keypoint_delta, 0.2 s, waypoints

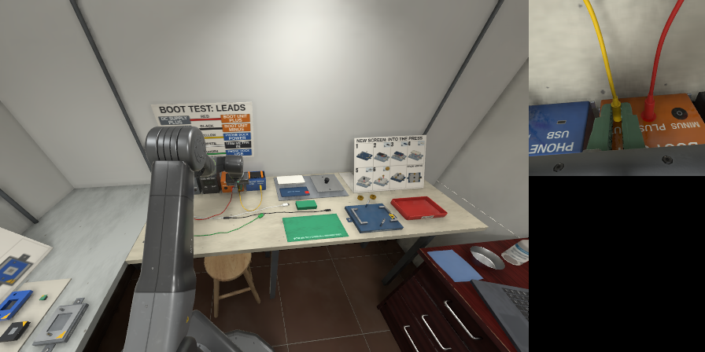R -137 621 729, -4 92 38, -99 0 -10, 10. Base. Camera 666, 0 60 80, 100 0 0

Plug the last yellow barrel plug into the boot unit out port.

R500499499490500499509500501
